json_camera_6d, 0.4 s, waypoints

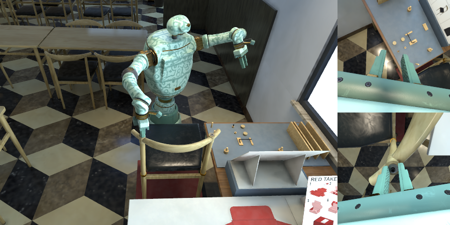R -138 110 1248, -5 76 64, 28 63 -72, 19. L 503 -313 1572, 36 87 33, -59 49 -64, 32. Base. Camera 1976, 5 -76 -65
{"right": {"position": [-0.138, 0.110, 1.248], "rotation": [0.958, -0.147, 0.245, 0.281, 0.629, -0.724], "gripper": 0.019}, "left": {"position": [0.503, -0.313, 1.572], "rotation": [0.720, -0.032, -0.694, -0.593, 0.491, -0.638], "gripper": 0.032}, "base": [0.000, 0.000, 0.000]}

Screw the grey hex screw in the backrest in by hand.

{"right": {"position": [-0.138, 0.109, 1.249], "rotation": [0.993, 0.106, -0.051, -0.107, 0.637, -0.763], "gripper": 0.004}, "left": {"position": [0.504, -0.314, 1.572], "rotation": [0.719, -0.029, -0.695, -0.594, 0.494, -0.635], "gripper": 0.032}, "base": [0.000, 0.000, 0.000]}
